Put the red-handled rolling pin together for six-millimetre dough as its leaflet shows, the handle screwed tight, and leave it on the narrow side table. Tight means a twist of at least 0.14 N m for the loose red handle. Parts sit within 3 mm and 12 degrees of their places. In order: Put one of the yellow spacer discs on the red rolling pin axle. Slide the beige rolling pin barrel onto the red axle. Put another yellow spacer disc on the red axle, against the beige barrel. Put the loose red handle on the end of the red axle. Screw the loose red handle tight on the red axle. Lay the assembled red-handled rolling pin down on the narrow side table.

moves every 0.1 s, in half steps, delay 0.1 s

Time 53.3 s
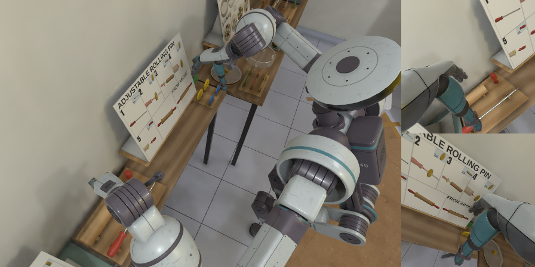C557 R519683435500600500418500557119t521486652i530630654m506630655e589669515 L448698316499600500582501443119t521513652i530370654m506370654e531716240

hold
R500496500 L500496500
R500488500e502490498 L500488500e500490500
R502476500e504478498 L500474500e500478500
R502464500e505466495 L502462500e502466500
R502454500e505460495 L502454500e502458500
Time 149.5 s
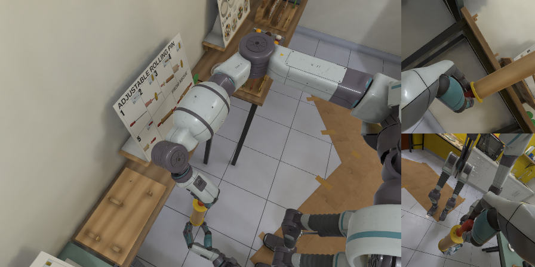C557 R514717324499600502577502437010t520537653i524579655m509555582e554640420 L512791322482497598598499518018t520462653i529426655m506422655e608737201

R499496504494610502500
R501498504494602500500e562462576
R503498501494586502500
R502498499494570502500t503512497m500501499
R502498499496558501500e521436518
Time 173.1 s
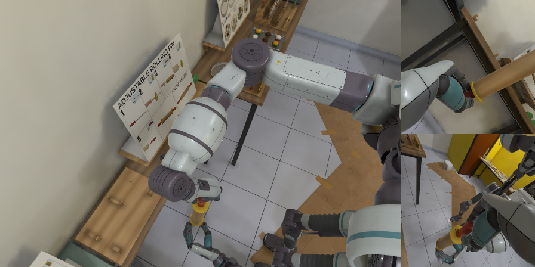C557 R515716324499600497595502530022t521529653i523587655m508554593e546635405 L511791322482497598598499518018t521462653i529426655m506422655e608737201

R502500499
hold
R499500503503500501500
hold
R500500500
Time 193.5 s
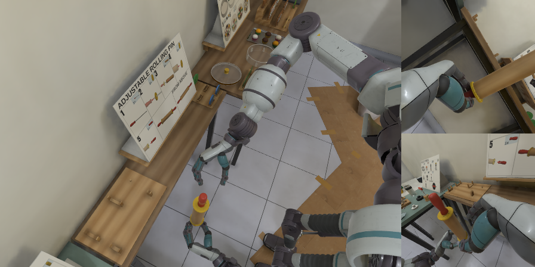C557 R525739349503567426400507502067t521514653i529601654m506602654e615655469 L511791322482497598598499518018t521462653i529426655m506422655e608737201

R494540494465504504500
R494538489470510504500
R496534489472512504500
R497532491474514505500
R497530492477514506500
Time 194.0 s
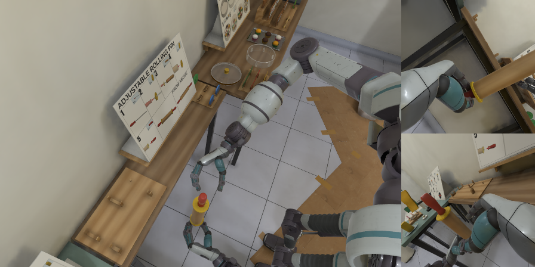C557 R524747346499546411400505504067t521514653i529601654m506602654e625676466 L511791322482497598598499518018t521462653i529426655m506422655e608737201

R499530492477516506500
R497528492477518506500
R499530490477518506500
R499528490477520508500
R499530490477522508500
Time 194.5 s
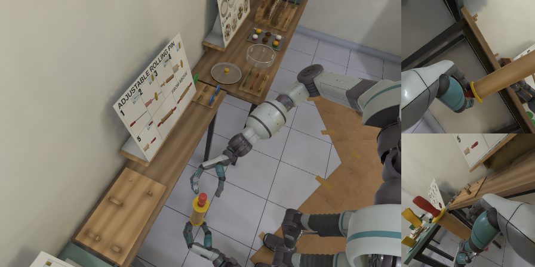C557 R522754344486528405401502516067t521514653i529601654m506602654e641702455 L511791322482497598598499518018t521462653i529426655m506422655e608737201

R499532490478524510500e575604412
R498532488478524510500e572598403
R498532488477526512500e572596390
R500530487479524512500e564584391
R501524489484520508500
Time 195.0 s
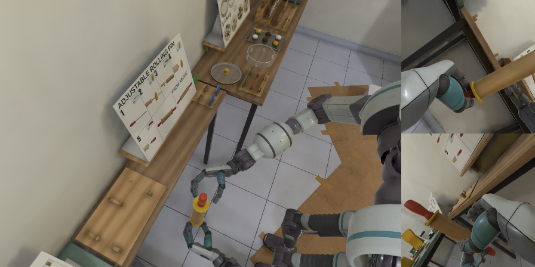C557 R521760341467508406406499533067t521514653i529601654m506602654e659727434 L511791322482497598598499518018t521462653i529426655m506422655e608737201

R500514494489514506500
R499506496
hold
hold
hold
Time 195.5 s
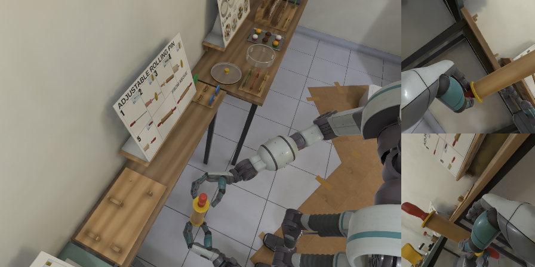C557 R521763340457499410410498543067t521514653i529601654m506602654e665736421 L511791322482497598598499518018t521462653i529426655m506422655e608737201

hold
R497500491t500503500i500497500m500498500
R492500482t500501500i500499500m500500501
R487500469t500508500i500496500m500498500
R482498460502500499500t500501500i500499500
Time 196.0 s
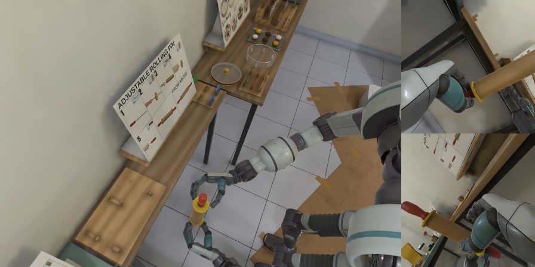C557 R520764338457499410410498543064t521516653i529599654m506601654e665737420 L511791322482497598598499518018t521462653i529426655m506422655e608737201

R480498454t500501500
R480498456t501509500i500493500m500496500
R485500463t500500501i500499500m500499500
R489500474t500502500i500499500m500499500
R494500487t500496500i500503500
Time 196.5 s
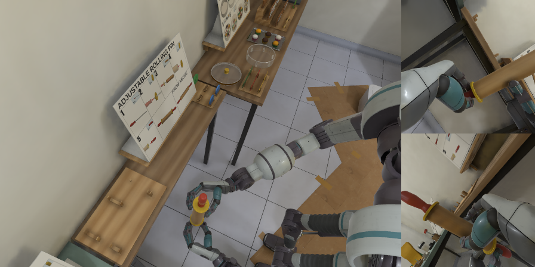C557 R515763327457499410410497543053t522523653i529594654m506598654e661741412 L511791322482497598598499518018t521462653i529426655m506422655e608737201

R499500496m500499500
hold
Rt500499500
hold
hold
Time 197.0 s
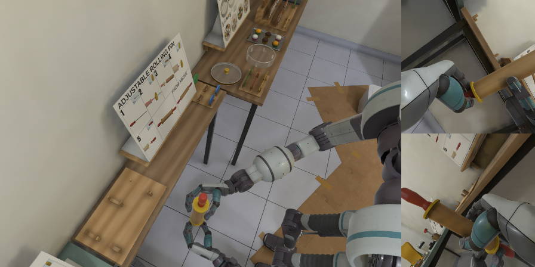C557 R514763326457499410410497543058t522519653i529597654m506597654e660742410 L511791322482497598598499518018t520462653i529426655m506422655e608737201

Rt500504500i500497500m500497500
Rt500505500i500495500m500495500
Rt500505500
Rt500504500i500495500m500495500
Rt500504500i500496500m500495500
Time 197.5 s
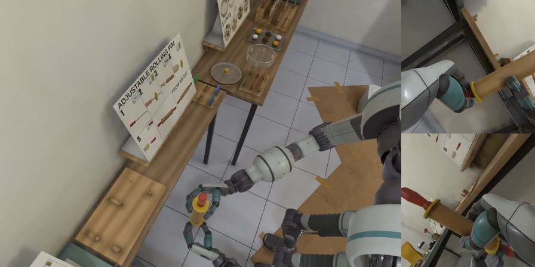C557 R514763326457499410410497543049t522523653i529593654m506593654e660742410 L511791322482497598598499518018t521462653i529426655m506422655e608737201

Rt500499500i500499500
Rt500509498i500496499m500499499
Rt501519496i500490498m500496498
Rt502527494i500485497m500493498
hold
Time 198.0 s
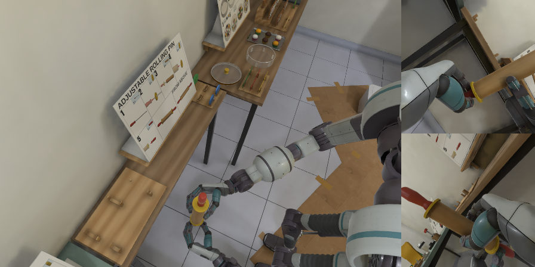C557 R514763326457499410410497543045t522525653i529590654m506591654e660742410 L511791322482497598598499518018t521462653i529426655m506422655e608737201

R500500500t502525494i500483496m500491498
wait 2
L501498497t503487496i500509497m500504498
Lt501500500i500501500m500501500
L501500496t500501500i500499500m500499500
hold
R500498500501500502500 L501500497i500499500m500499500
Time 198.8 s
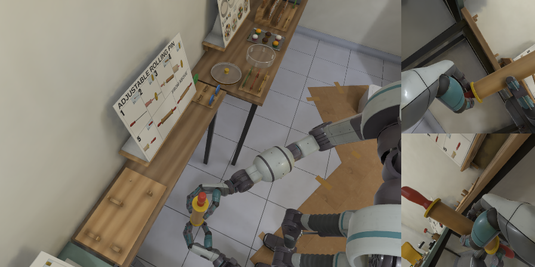C557 R514764326457500410410498543044t522526653i529590654m506590654e660742410 L511791322482497598598499518021t520464653i529424655m506422655e608737201

L501500497t500501500m500498500
L504500486t500504500i500495500m500495500
L507500470t501508500i500489499m500493500
R501492502502500499500 L510500444t501510500i501486499m500491500
R502482506506500498500 L510496425496500501500t501510500i501488500m500490500
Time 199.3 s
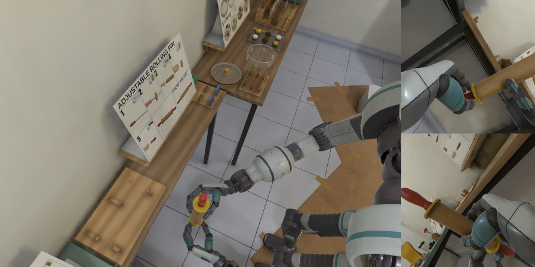C557 R514764326457500410410497543044t521526653i529589654m506590654e660742410 L512791319482497598598499518031t521468653i529418655m506416655e609736198

R504450518516502497500 L505476422487502505500t500506500
R505418528523506494500 L497456429475504509500i500498500
R507392538532508493500 L489438438470504510500
R509386539533508493500 L488434441466506512500
R508388542535508492500 L485430446464506512500
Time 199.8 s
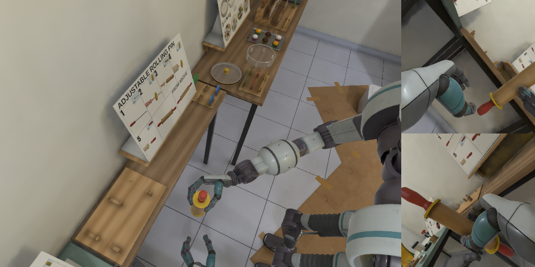C557 R515750331455516412411494545044t520526653i529589654m506590654e667741412 L512784300484511598599506516051t521477653i530407655m506406655e612723182

R506400540535508492500e498488524 L484428453462506513500m500501499
R506424542535508492500e488486532 L483426474464504512500
R505452545535508492500e486484532 L479420495464504512500
R506474549535510492500e486482532 L479420507464504512500
R506480549537510491500e484480533 L479416512462506513500
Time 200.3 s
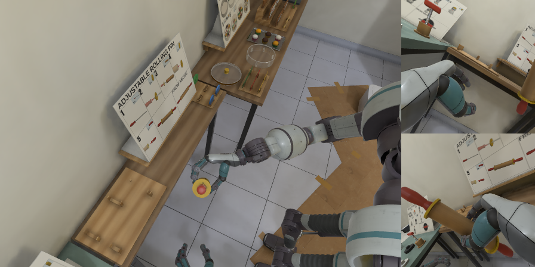C557 R517730343451546426413486548044t520526653i529589654m506590654e667737418 L508766291486541590598520506050t521478653i530407655m506407654e620713172

R506484547537508491500 L479418512462506513500
R506484547537508491500 L477418512462504513500
R506486547537508491500t504525494i500484497 L477420514464504512500
R506484547539508491500 L478418516463504511500
R505486545539508491500 L479420518462506511500e437508501
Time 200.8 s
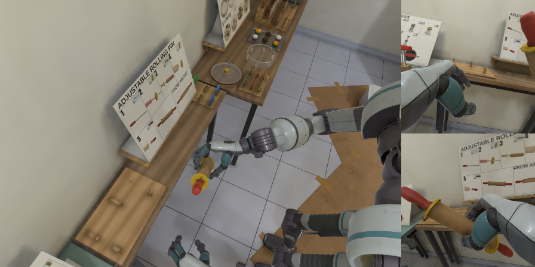C557 R518726358451572452416475549044t521526653i529589654m506590654e661732427 L502744294483569570595531492050t521478653i530407655m506407654e621719178

R503486546537508489500 L476426523462506513500e416506502
R499490551537508489500 L470440542464506512500e399518520
R492496556537508489500 L464452561466504512500e382532545
R479506567535508490500 L462464573465504510500e383546572
R467516577533508491500 L463470576465504510500e402568608
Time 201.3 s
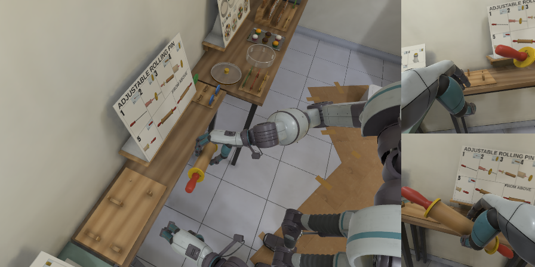C557 R518725372455587482417467545044t522526653i530589654m506590654e652727433 L494729303477586545590536477050t521478653i530407655m506407654e595725186

R459518584533508493500 L460470581466506512500e415576640
R459524588533508493500 L461470588465506510500e401556636
R457524585532508493500 L462472581467506509500
R458526574527506493500e472482516 L469478564474504509500
R465526550520504495500e478490510 L481488538483502506500
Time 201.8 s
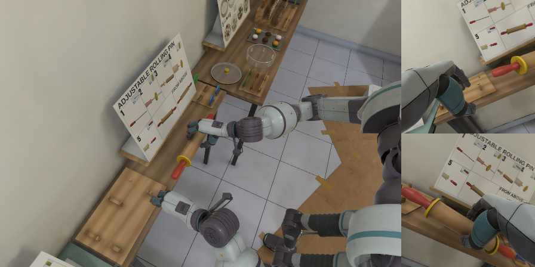C557 R508731394460591509418460541044t522526653i530589654m506590654e646723438 L485723321471593521586535464050t521478653i530407655m506407654e575736212

R473520526
R486512509
hold
hold
hold
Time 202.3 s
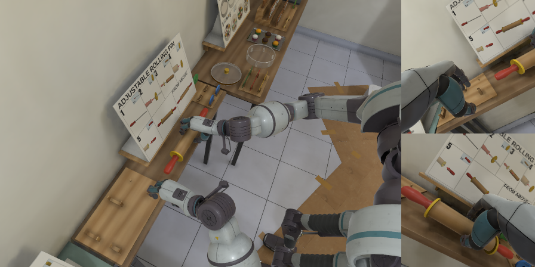C557 R502736401462591517418459539044t523526653i530589654m506590654e643722439 L482722326469594514585534460050t521478653i530407655m506407654e567736218

R500498500
hold
hold
L500498500
hold
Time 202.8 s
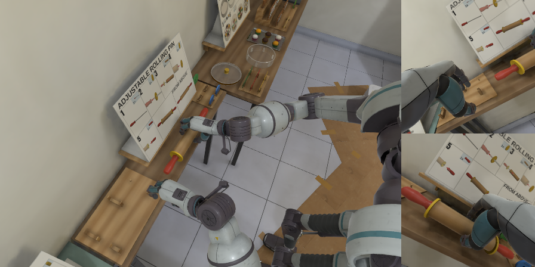C557 R502736401462591517418459539044t523526653i530589654m506590654e643722439 L482722326469594514585534460050t521478653i530407655m506407654e568736218

hold
R496506501501500497500
R491514505501498497500
R488518508501498497500
R490516508502498499500
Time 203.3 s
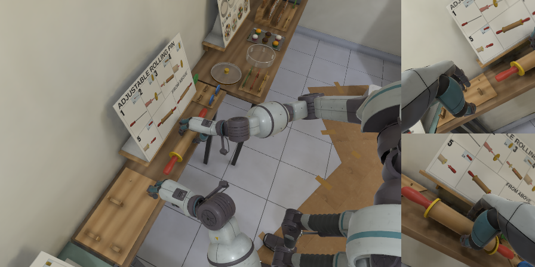C557 R501739402463591517417460538044t523526653i530589654m506590654e642722438 L482722326469594514585534460050t521478653i530407655m506407654e567736218

R493510505502498499500
hold
R502496499
Rt501526494
hold
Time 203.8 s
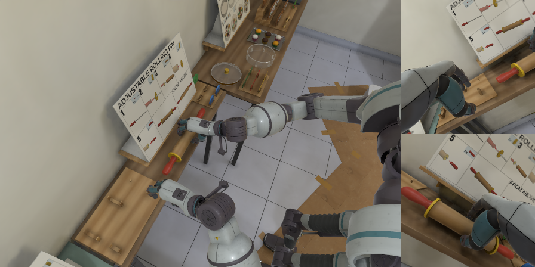C557 R500741403464592518416460537044t523526653i530589654m506590654e642722438 L482721326469594514585534460050t521478653i530407655m506407654e567736218

hold
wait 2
R500498500
R500502500
R500504500
R502506499
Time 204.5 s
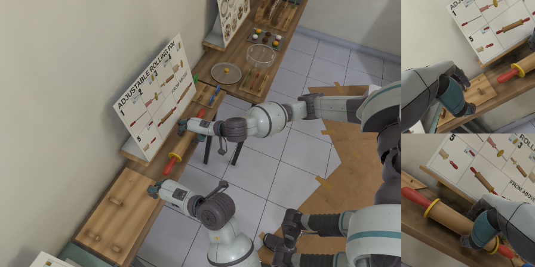C557 R500742403464592518416460537044t522526653i530589654m506590654e642722438 L482722326469594514585534460050t521478653i530407655m506407654e567736218

R500504500
R500504500
R500504500
R502506499
R502506499
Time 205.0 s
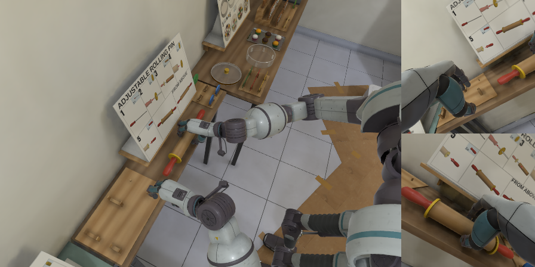C557 R500743403464592518416460537044t522526653i530589654m506590654e643723438 L482722326469594514585534460050t521478653i530407655m506407654e567736218

R500504500501502502500
R500504500
hold
R500498500
hold
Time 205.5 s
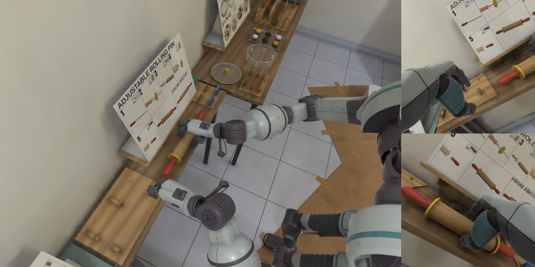C557 R500744403463591518417459538044t522526653i530589654m506590654e643724437 L482721326469594514585534460050t521478653i530407655m506407654e567736218

R500498500
hold
Rt500525494m501491497
hold
hold
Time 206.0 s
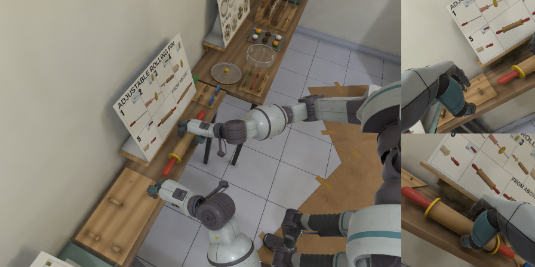C557 R500744403463591518417459538044t522526653i530589654m506590654e643724437 L482722326469594514585534460050t521478653i530407655m506407654e567736218

R502498499t500519496i500488497m500494498 Lt500498500i500502500m500501500
R502496499t500507499i500496499m500498499 Lt500499500i500501500m500499500
R502496499t500499500i500501500m499500500 Lt501493499i500504499m500502500
Rm500501500 Lt500499500i500501500m500501500
Ri500501500 Lt500499500m500500501
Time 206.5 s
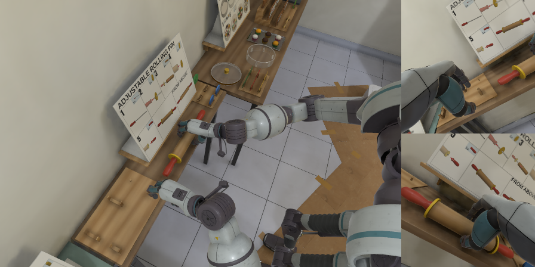C557 R500744403463591518417459538047t522523653i530591654m506591654e643724437 L482721326469594514585534460044t522473653i530410654m506408654e567736218

R502498499t500500499i500501500m500501500 Lt500491499i500506500m500502500
R506488498t500498500i500503500m500503500 Lt500499500i500501500m500501500
R511474494t500495500i500505500m500506500 Lt500498500i500501500m500502500
R519452489m500505500 Lt500504500i500498500
R527438493t500498500m500502500 L501500504t500503500m500501500
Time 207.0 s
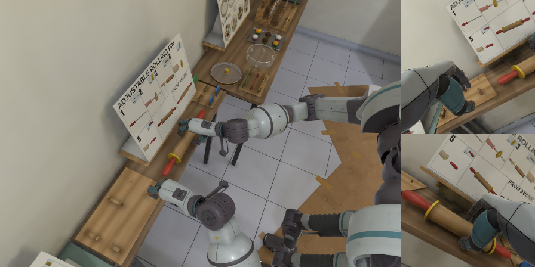C557 R501740402463591518417459537055t522521653i530595655m506596654e643723437 L482722326469594514585534460040t522471653i530411654m506410654e567736218

R537446515501500504500e525476529 L503504527
R545468544503500509500e558468539 L506508555
R553492573506500513500e592460544 L509512586
R559504592508500516500e612454544 L513512605
R561508597507500519500e620448541 L514514614
